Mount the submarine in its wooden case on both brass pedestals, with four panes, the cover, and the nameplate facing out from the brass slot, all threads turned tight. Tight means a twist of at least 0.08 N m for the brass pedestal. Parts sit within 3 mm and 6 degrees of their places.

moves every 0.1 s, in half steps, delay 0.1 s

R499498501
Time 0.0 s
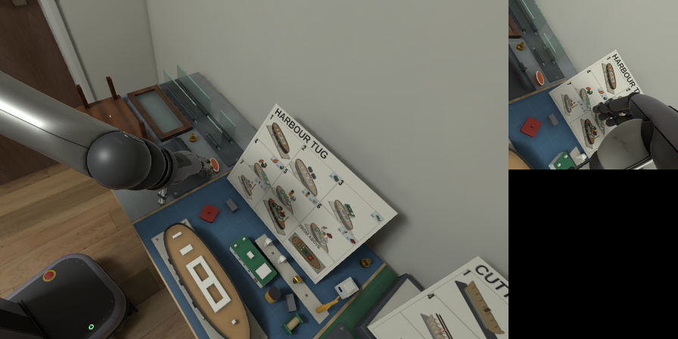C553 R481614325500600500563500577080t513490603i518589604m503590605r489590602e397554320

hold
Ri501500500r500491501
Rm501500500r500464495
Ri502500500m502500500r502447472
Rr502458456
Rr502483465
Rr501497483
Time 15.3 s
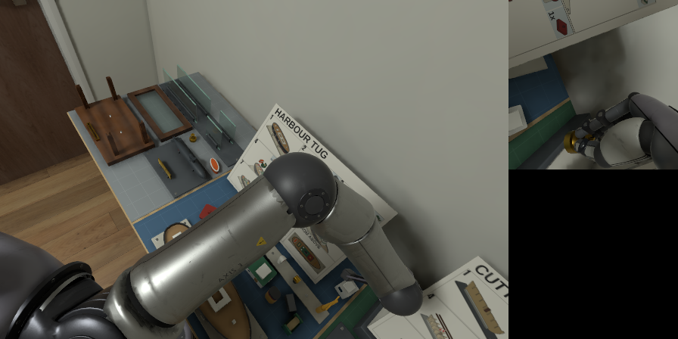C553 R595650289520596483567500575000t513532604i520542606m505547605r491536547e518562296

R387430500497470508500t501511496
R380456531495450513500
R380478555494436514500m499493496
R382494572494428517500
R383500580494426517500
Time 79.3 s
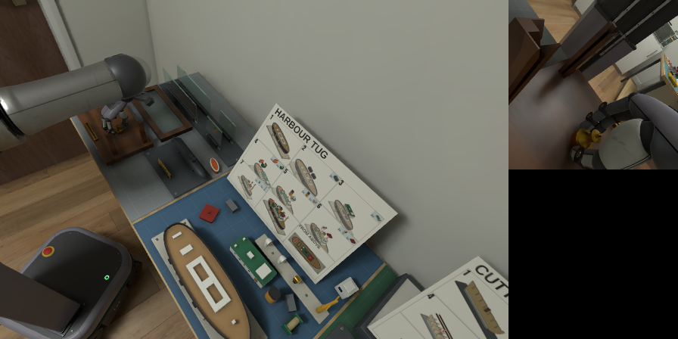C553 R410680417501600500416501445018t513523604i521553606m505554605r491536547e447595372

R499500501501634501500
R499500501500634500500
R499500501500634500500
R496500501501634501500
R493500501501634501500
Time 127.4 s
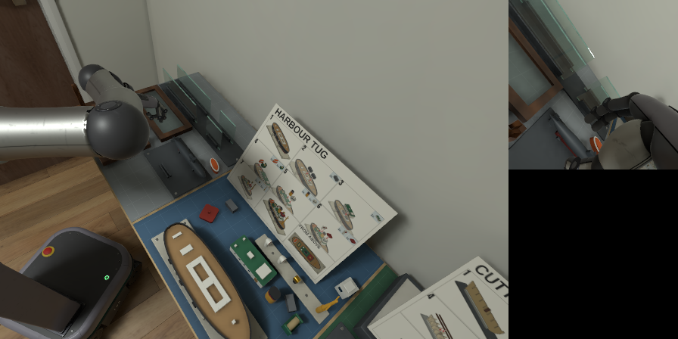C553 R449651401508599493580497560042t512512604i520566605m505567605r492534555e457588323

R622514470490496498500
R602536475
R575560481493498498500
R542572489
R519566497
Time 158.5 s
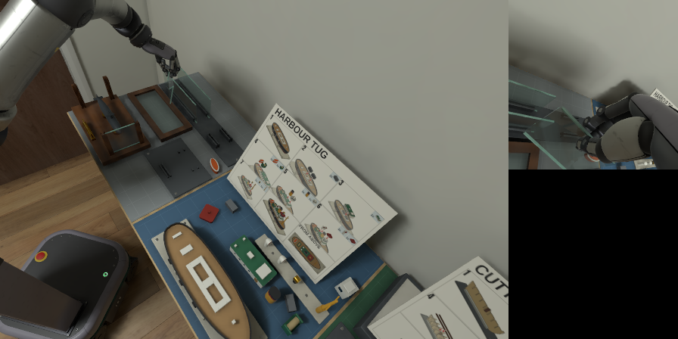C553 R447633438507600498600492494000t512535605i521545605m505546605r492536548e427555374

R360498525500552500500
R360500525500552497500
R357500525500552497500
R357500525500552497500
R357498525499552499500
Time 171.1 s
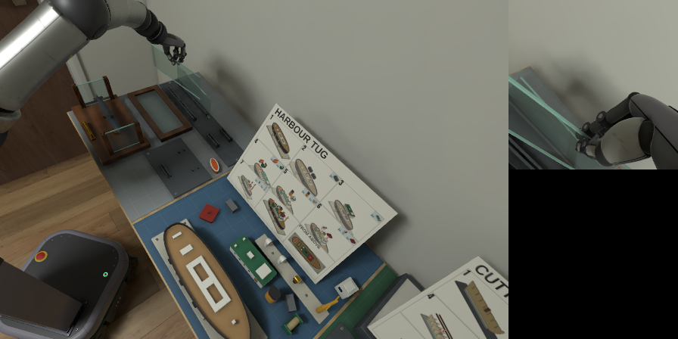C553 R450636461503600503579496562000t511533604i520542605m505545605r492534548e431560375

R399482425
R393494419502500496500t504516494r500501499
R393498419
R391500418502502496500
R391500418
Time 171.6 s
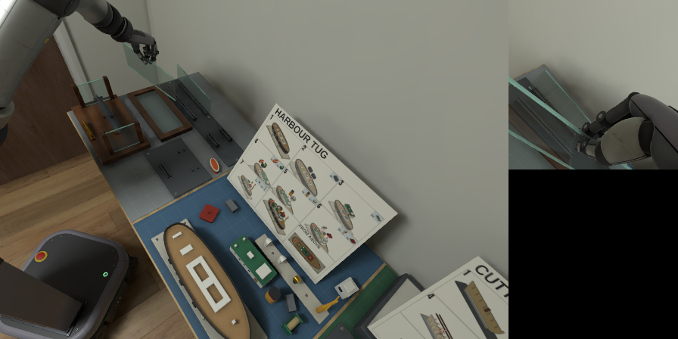C553 R429633446505600504579493562000t512533605i520542605m505545605r492536547e424548367

R391500418501502499500
R391500418501500499500
R391500418501500499500
R392500420500500497500
R393500421500500497500
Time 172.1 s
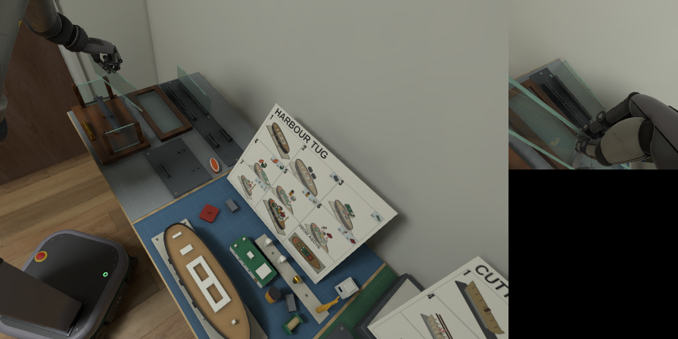C553 R407633429507600506579491561000t512533605i520542605m505545605r492536547e415541364

R405510432
R431524452
R460530471500500500500
R481522488
hold
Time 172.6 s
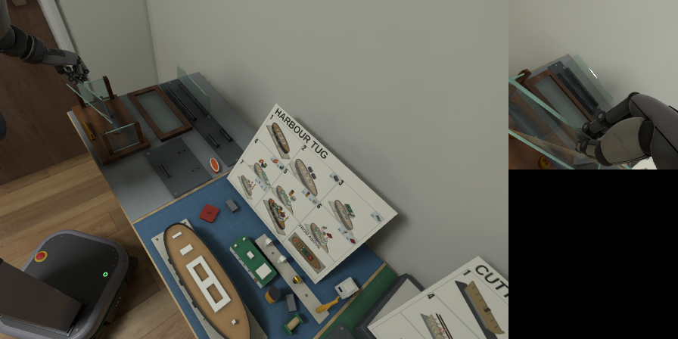C553 R392636418509599506579489561000t512533605i520542605m505545605r492536547e406539367

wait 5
R499500501
Rt505516494i499496498r500501500
hold
R499498501
hold
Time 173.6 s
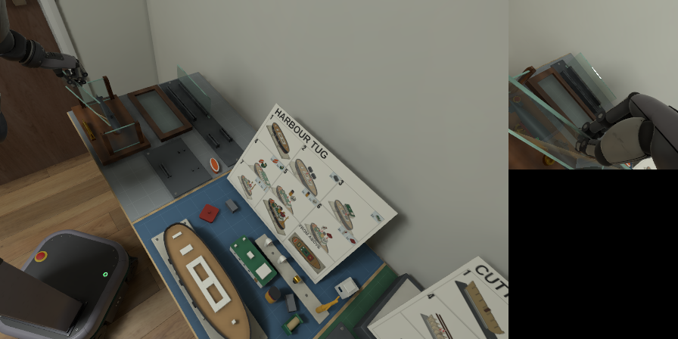C553 R391637418508599506579490561000t512533605i520542605m505545605r492537547e406539368

hold
Rr499499501
Ri499497499
Rr500499501
Rr500499501
Rr500499501
Ri498495498r500499501
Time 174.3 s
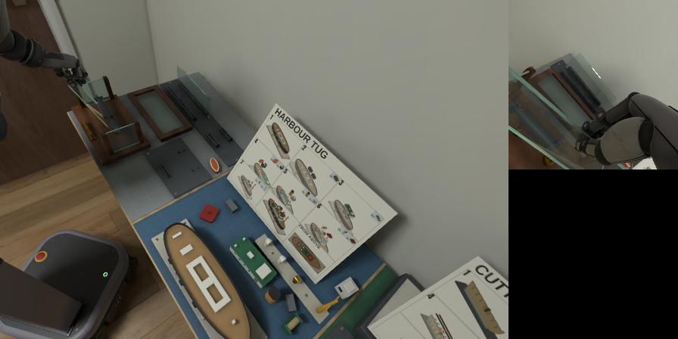C553 R391637418508599506579490561000t513533604i521543606m505545605r491535548e406539368

hold
hold
hold
R499500499501506501500
R500500497504516507500
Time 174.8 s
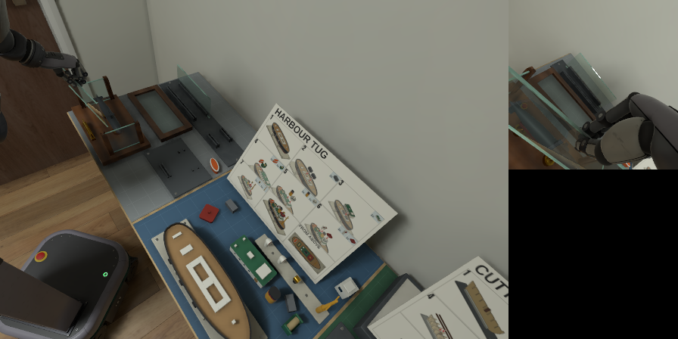C553 R391637418508599506579490561000t513533605i520543606m505545605r491534549e406539368

R503500497504522510500
R504500496504522513500
R503502497502518509500
R501506499
R499508499
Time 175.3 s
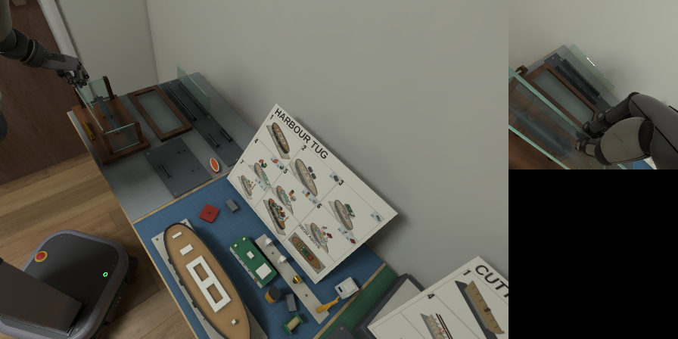C553 R392637417502600508587494549000t513533605i520543606m505545605r491534549e407540368

R497510500
R497510500
R499512499
R500510500
R500510497497500500500
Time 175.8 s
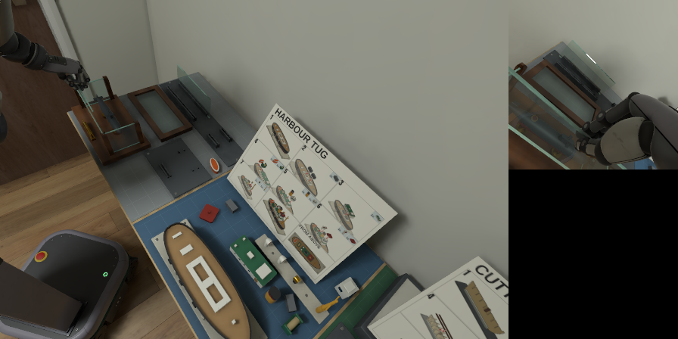C553 R392640417502600508587494548000t513533605i520543606m505545605r491534549e407541370

R499508499496500498500
R496510501493500495500
R496510504
R494512505496500496500
R496510504
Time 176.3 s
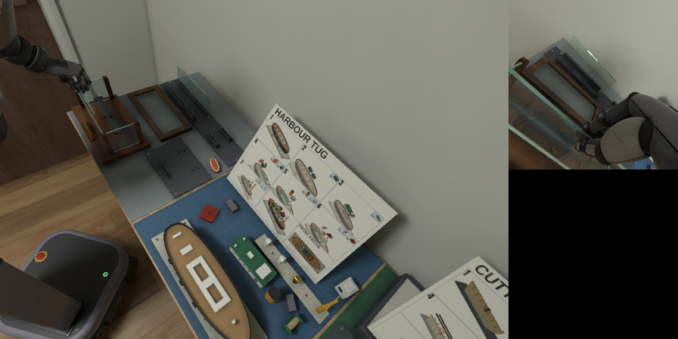C553 R392642417504600505587494549000t513533605i520543606m505545605r491534549e405542373

R497508503
hold
R497500500
hold
hold
R499500499
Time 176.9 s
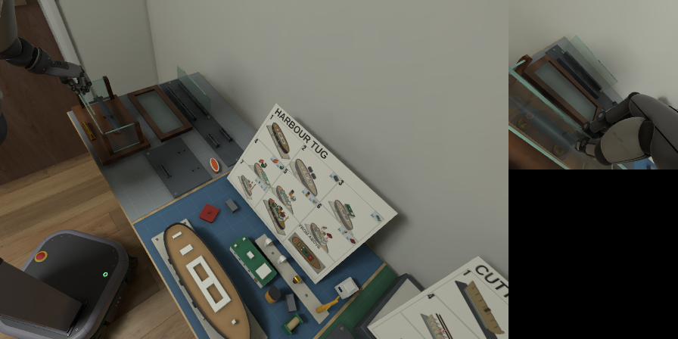C553 R391644418505600504587494549000t513533605i520543606m505545605r491534549e404542375

R499514499
R499532499500498500500
R499554499
R499568501
R497572500
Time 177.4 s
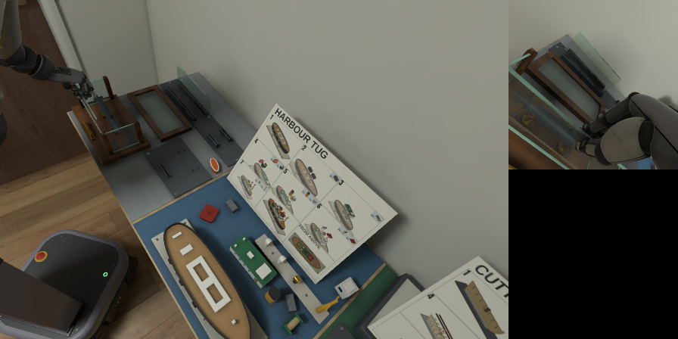C553 R391651418505600504587494549000t513533605i520543606m505545605r491534549e402546381

R497568500
R499554499
R499538499
R499520499
hold
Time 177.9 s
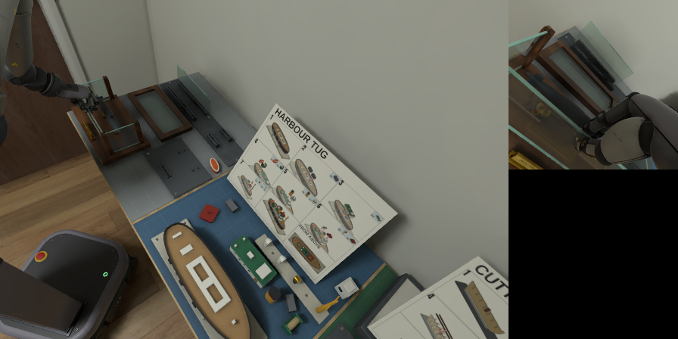C553 R391663418505600504587494549000t513533604i520543606m505545605r491534549e399554389

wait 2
Rt502508497i499497499m500497498r500499500
Rt500499500i500501500m500499500r500500499
Rt500499500i500502500m500501500r500501500
Rt500498500i500503501m500503500r500501500
Rt500497500i501507502m500504500
Rt500493500i500511500m500508500r500499502
Ri499509499r500499504
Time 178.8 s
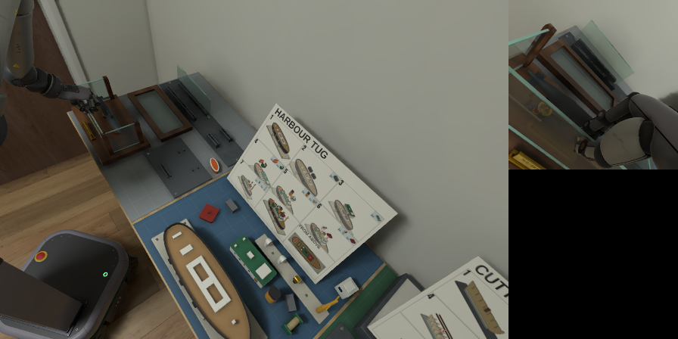C553 R391663418505600504587494549006t512529605i520548607m505549605r491535549e399554389

Ri500508499m500504500r500499505
Ri500503499r500500504
hold
R500488500r500500502
R500468500i500499500
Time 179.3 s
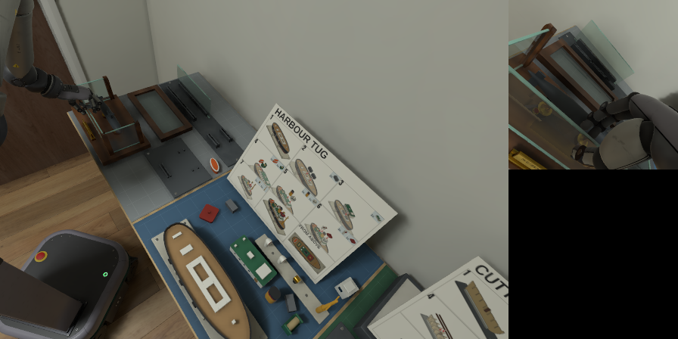C553 R391663418505600504587494549018t512524605i519555605m505554605r491534554e399554389

R512448510
R537436529499498501500
R566444548499496501500
R590466566499494501500
R603486577499494499500
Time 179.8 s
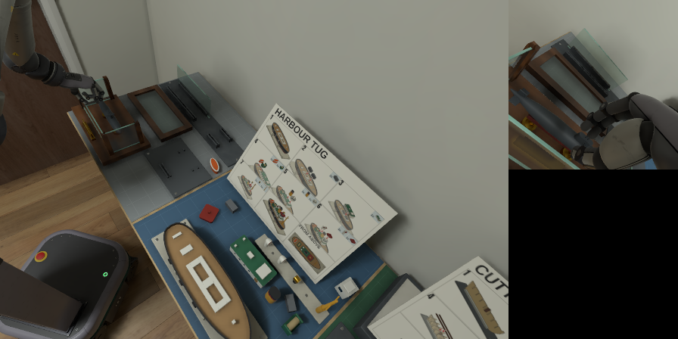C553 R398652423504600504586495551018t512524605i519554605m505554605r491533556e407548380

R608496580499494499500
R608498580499494499500
R608498580500494500500
R607498579500492500500
R608498580
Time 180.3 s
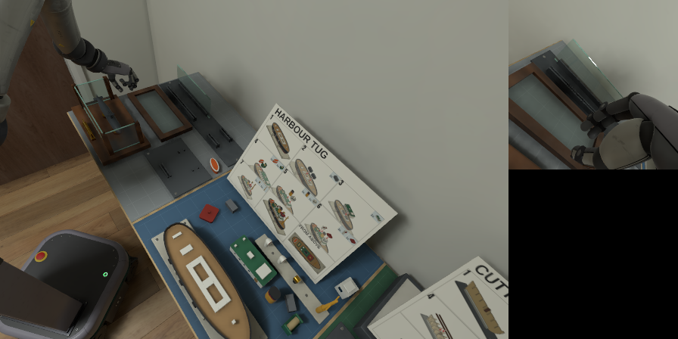C553 R421652440504600502584496554018t512524605i519554605m505554605r491533556e418553379

R608498580500494500500
R607498581500494500500
R605498580500492500500
R605498580
R605496580500494500500
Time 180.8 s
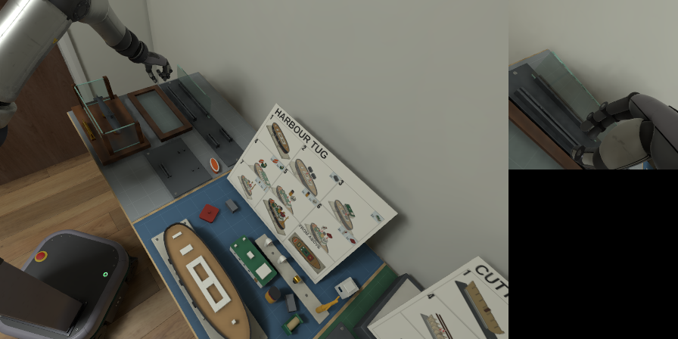C553 R445652457503600502581497559018t512524605i519554605m505554605r491533556e426564383

R604498581500494500500
R590506569501494501500
R566520551
R538524527503498500500
R514518512
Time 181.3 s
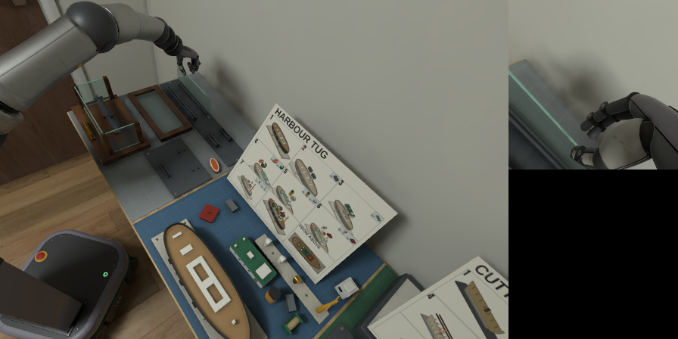C553 R464654471502600501579498562018t512524605i519554605m505554605r491533556e430581388

R501506504
hold
R497498500
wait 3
R496496498
hold
hold
R497496497
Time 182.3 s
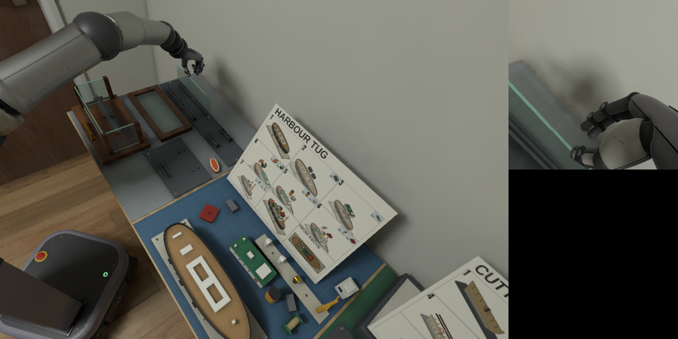C553 R465655472502600502578497562018t512524605i519554605m505554605r491533556e430582389

hold
hold
hold
R497512503
R497528506
R498544507
